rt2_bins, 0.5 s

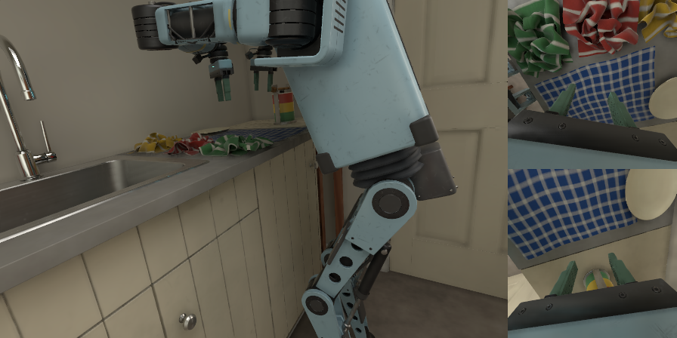R 416 -316 1092, 17 -2 -98, 98 -9 18, 58. L 425 -31 1071, 0 0 -100, 84 -54 0, 60. Base. Camera -163 771 1064, 51 -82 -26, -86 -50 -12

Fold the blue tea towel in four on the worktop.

0 129 139 82 131 147 136 116 126 131 87 128 128 186 116 128 128 128
